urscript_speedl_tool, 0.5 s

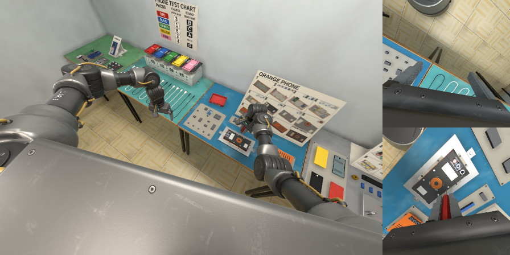R 338 743 419, -1 100 0, -49 0 87, 16. L -179 672 480, 0 100 0, -97 0 26, 110. Base. Camera 841, 0 86 51, 100 0 0

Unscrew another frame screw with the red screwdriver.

speedl(in_tool([0.008, 0.010, 0.000, 0.00, -0.01, 2.02]), a=5) # right
rq_move(254) # right
speedl(in_tool([0.000, 0.000, 0.000, 0.00, 0.00, 0.00]), a=5) # left
rq_move(0) # left
set_base([0.000, 0.000, 0.000])
